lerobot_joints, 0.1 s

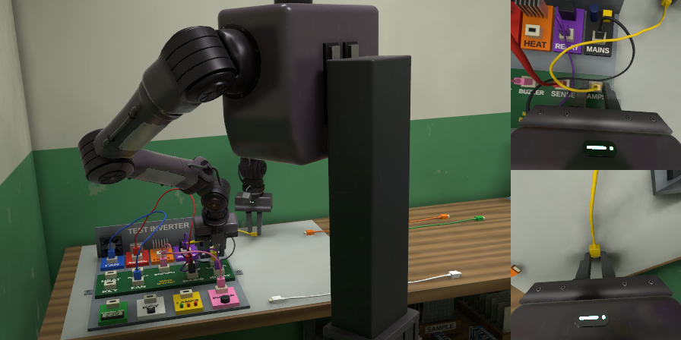R joints 67 43 -106 59 -51 -4 -15, 530 -373 857, 7 -5 -100, 83 55 3, 17. L joints 56 10 -101 84 -37 -44 106, 432 -109 894, 38 -26 -89, -58 -81 0, 28. Torso joints 905. Base. Camera -612 840 1442, 66 -71 -23, -74 -67 -5
{"right_j1.pos": 66.6, "right_j2.pos": 43.1, "right_j3.pos": -105.5, "right_j4.pos": 59.3, "right_j5.pos": -51.1, "right_j6.pos": -3.6, "right_j7.pos": -14.9, "right_grip.pos": 16, "left_j1.pos": 56.0, "left_j2.pos": 10.1, "left_j3.pos": -101.1, "left_j4.pos": 83.6, "left_j5.pos": -37.0, "left_j6.pos": -43.8, "left_j7.pos": 105.8, "left_grip.pos": 25, "t1.pos": 905.2, "forward.pos": 0.0, "left.pos": 0.0, "turn_left.pos": 0.0}

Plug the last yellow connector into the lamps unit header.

{"right_j1.pos": 66.6, "right_j2.pos": 43.0, "right_j3.pos": -105.5, "right_j4.pos": 59.3, "right_j5.pos": -51.2, "right_j6.pos": -3.5, "right_j7.pos": -14.9, "right_grip.pos": 0, "left_j1.pos": 56.0, "left_j2.pos": 10.1, "left_j3.pos": -101.1, "left_j4.pos": 83.6, "left_j5.pos": -37.0, "left_j6.pos": -43.8, "left_j7.pos": 105.7, "left_grip.pos": 25, "t1.pos": 905.2, "forward.pos": 0.1, "left.pos": 0.0, "turn_left.pos": 0.0}
